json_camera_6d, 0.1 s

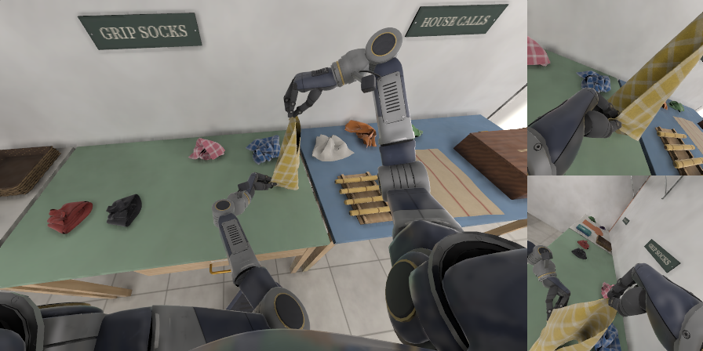R 85 -185 518, -34 54 77, -93 -30 -20, 0, tips 13 39 124, 21 50 126, 7 51 126, -13 47 122, -28 49 109. L 38 28 682, 89 4 46, 27 76 -59, 0, tips 14 -43 124, 22 -50 126, 2 -49 124, -13 -47 122, -28 -49 109. Base. Camera 1492, 0 -61 -79
{"right": {"position": [0.085, -0.185, 0.518], "rotation": [-0.125, 0.782, -0.611, -0.931, -0.304, -0.199], "gripper": 0.000, "thumb": [0.013, 0.039, 0.124], "index": [0.021, 0.050, 0.126], "middle": [0.007, 0.051, 0.126], "ring": [-0.013, 0.047, 0.122], "little": [-0.028, 0.049, 0.109]}, "left": {"position": [0.038, 0.028, 0.682], "rotation": [0.378, -0.643, -0.666, 0.267, 0.765, -0.586], "gripper": 0.000, "thumb": [0.014, -0.043, 0.124], "index": [0.022, -0.050, 0.126], "middle": [0.002, -0.049, 0.124], "ring": [-0.013, -0.047, 0.122], "little": [-0.028, -0.049, 0.109]}, "base": [0.000, 0.000, 0.000]}

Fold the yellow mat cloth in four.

{"right": {"position": [0.091, -0.187, 0.520], "rotation": [-0.202, 0.771, -0.604, -0.919, -0.362, -0.155], "gripper": 0.000, "thumb": [0.019, 0.072, 0.107], "index": [0.019, 0.031, 0.117], "middle": [0.005, 0.040, 0.120], "ring": [-0.013, 0.048, 0.122], "little": [-0.028, 0.049, 0.109]}, "left": {"position": [0.030, 0.017, 0.677], "rotation": [0.444, -0.608, -0.658, 0.249, 0.789, -0.562], "gripper": 0.000, "thumb": [0.019, -0.076, 0.107], "index": [0.019, -0.031, 0.117], "middle": [0.005, -0.041, 0.120], "ring": [-0.013, -0.047, 0.122], "little": [-0.028, -0.049, 0.109]}, "base": [0.000, 0.000, 0.000]}
